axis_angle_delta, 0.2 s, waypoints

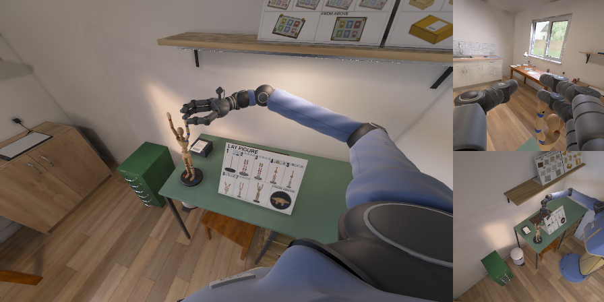R 675 -99 464, -15 99 -4, 99 15 5, 34, tips 0 -30 177, 15 28 178, -15 27 177. Base. Head -22 44. Camera 129 -40 780, 67 -27 -69, -38 -93 0

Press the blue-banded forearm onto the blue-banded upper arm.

position: 0.1 0.1 -0.9; rotation: -0.36 0.93 -0.01 1.5; gripper: 3.6; thumb: 0.0 0.0 0.0; index: 0.0 0.1 0.0; middle: 0.0 0.3 0.1
base: 0.0 0.0 0.0
